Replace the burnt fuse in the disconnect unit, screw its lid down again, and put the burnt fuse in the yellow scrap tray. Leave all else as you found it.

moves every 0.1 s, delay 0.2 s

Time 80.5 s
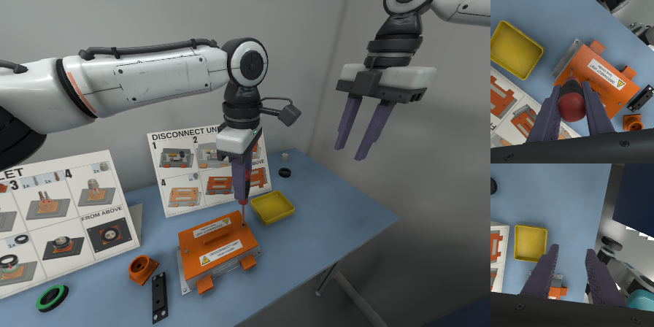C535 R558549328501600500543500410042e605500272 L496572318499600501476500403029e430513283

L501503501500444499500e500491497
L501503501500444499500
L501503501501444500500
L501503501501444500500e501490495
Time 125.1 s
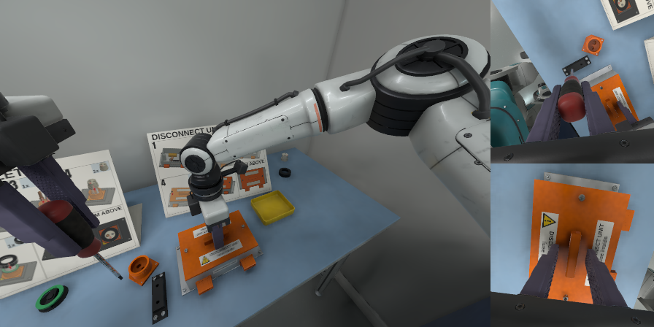C535 R477606309500600500543500410042e546509297 L439555279501600501491499600029e379494232

hold
hold
R500498500
R500491500
R500481500
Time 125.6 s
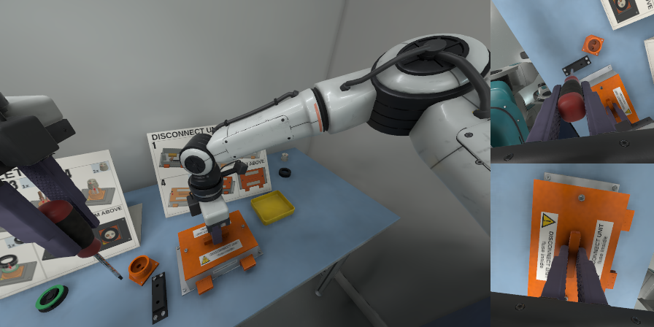C535 R477606309500600500543500410013e546509296 L439555279501600501491499600029e379494232

R500474500
R500473500e504487494
R500483500e502491496
R500494500e501498499
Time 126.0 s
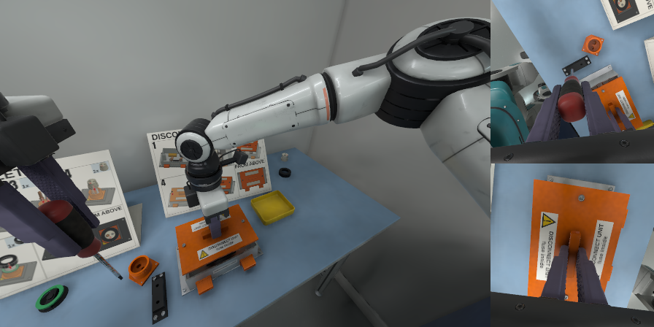C535 R477597309500600501543501410013e547506295 L439555279501600501491499600029e379494232

Re501500500
hold
R503499501
R517495502
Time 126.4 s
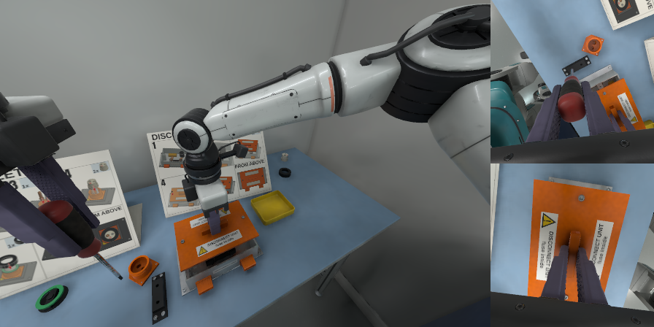C535 R477595309500600500543501410013e548504294 L439555278501600501491499600029e379494232

R533490504
R548486506e546489494
R557486507499500500500e553490490
R561490508e556495488
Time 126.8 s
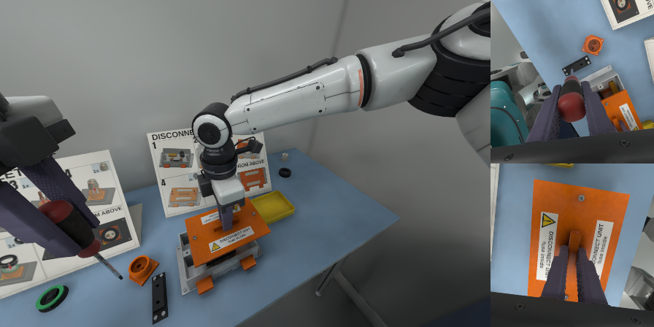C535 R488592311499600501543501410013e555502294 L439555279501600501491499600029e379494232

R562496508
R562504507
R561512507
R557520507
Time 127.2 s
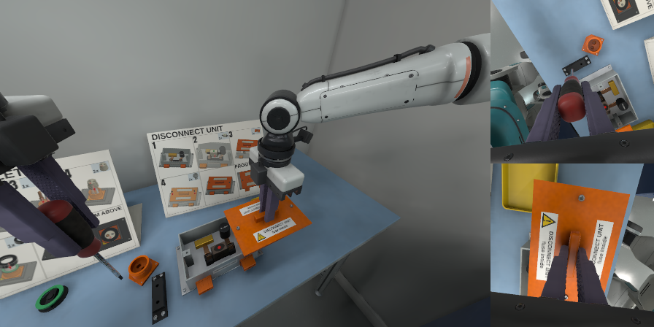C535 R514589314499600501543501410013e580500289 L439555279501600501491499600029e379494232

R551527507e541527488
R536536505e527529496
R519544503e514531504
R507545501
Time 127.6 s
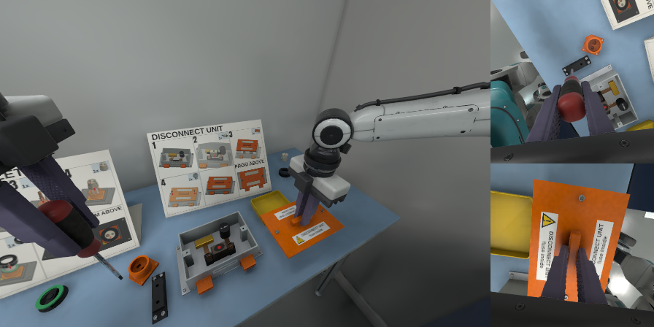C535 R538599317499600500543501410013e601510282 L439555279501600501491499600029e379494232

R501540500
R499528500
R499516500
R500506500e501507501
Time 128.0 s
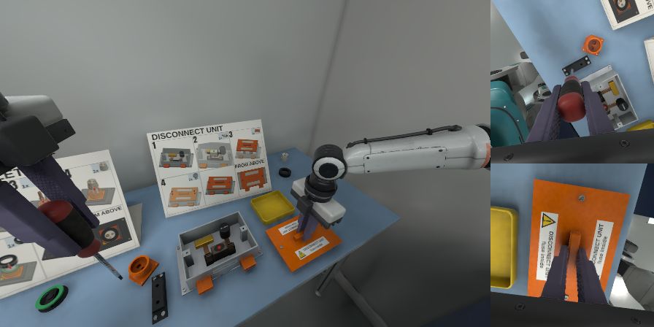C535 R541618317500600500543500410013e604521285 L439555278501600501491499600029e379494232

R500503499
hold
hold
R500503499500500500529
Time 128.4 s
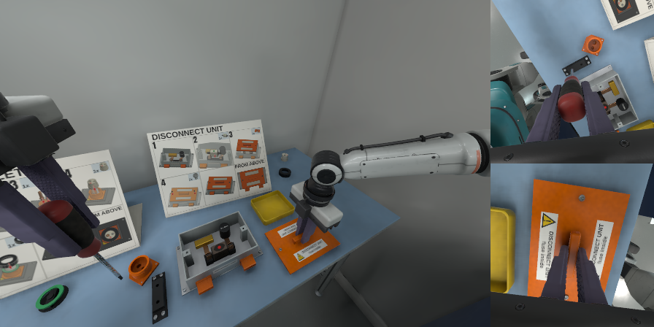C535 R541620317500600500543500410013e604524286 L439555279501600501491499600029e379494232

hold
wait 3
R500501500
R501498500
R501485500
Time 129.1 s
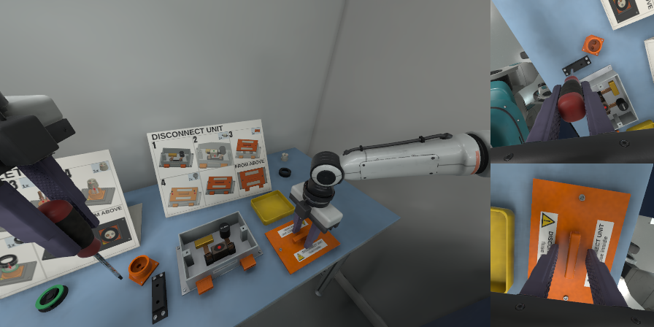C535 R541620317500600500543500410042e604524286 L439554279501600501491499600029e379494232

R499468500
R494454499
R486449497500500500500e495477496
R468462494e479477507
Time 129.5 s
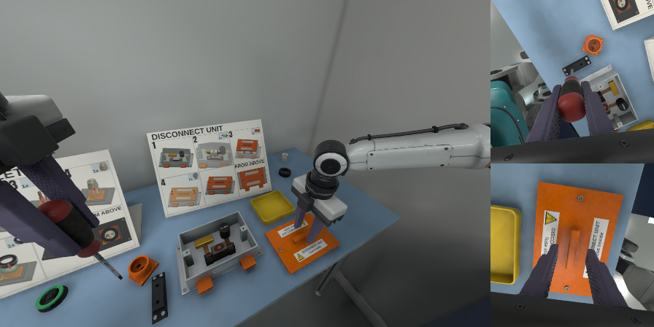C535 R541611317500600501543501410042e605522284 L439554279501600501491499600029e379494232

R452481490e463483518
R443494489e455487522
R441498489
R441500488
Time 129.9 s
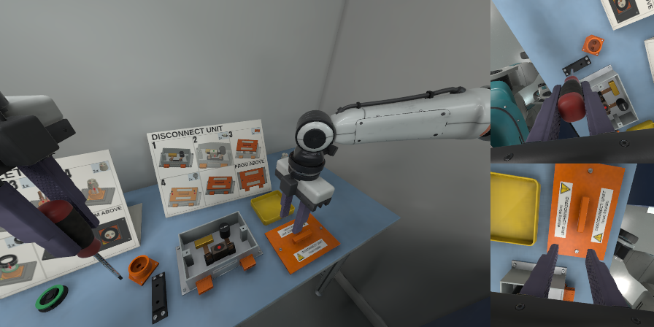C535 R525597314500600501543501410042e596512287 L439554279501600501491499600029e379494232

R441500488
R441500488e446497510
R443500489e447498506
R452500491e457502503
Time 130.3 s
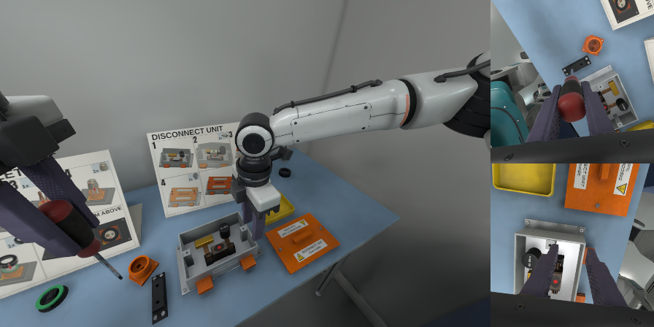C535 R498597309500600500543500410042e573510296 L439555279501600501491499600029e379494232

R465500493e469502500
R482500497
hold
hold
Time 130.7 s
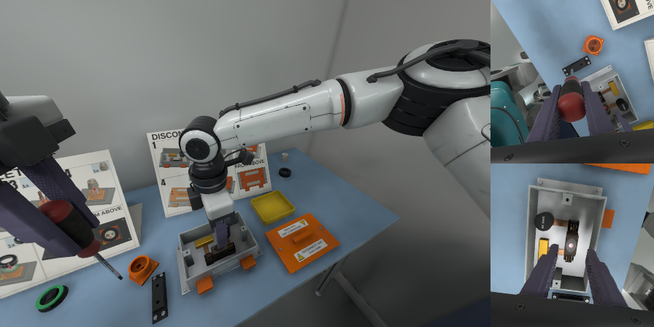C535 R480597305500600500543500410042e553510298 L439555278501600501491500600029e380494232

R501500500
R500502500
R500515500
R501529500
